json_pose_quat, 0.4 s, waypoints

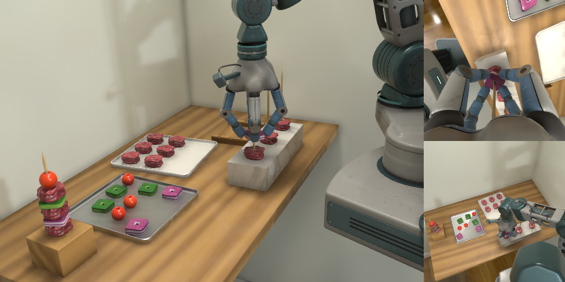R 366 138 126, 0 -1 -100, 71 -70 0, 34, tips 0 -26 158, 27 0 157, 0 27 158, -27 0 157. Base. Camera -252 828 507, 68 -62 -40, -69 -72 -5
{"arm": {"position": [0.366, 0.138, 0.126], "rotation": [0.002, 0.923, 0.385, -0.002], "gripper": 0.034, "thumb": [0.000, -0.026, 0.158], "index": [0.027, 0.000, 0.157], "middle": [0.000, 0.027, 0.158], "ring": [-0.027, 0.000, 0.157]}, "base": [0.000, 0.000, 0.000]}

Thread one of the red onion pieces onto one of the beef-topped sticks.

{"arm": {"position": [0.366, 0.138, 0.118], "rotation": [0.001, 0.923, 0.385, 0.000], "gripper": 0.020, "thumb": [0.000, -0.022, 0.156], "index": [0.022, 0.001, 0.156], "middle": [-0.001, 0.019, 0.156], "ring": [-0.021, 0.001, 0.154]}, "base": [0.000, 0.000, -0.001]}
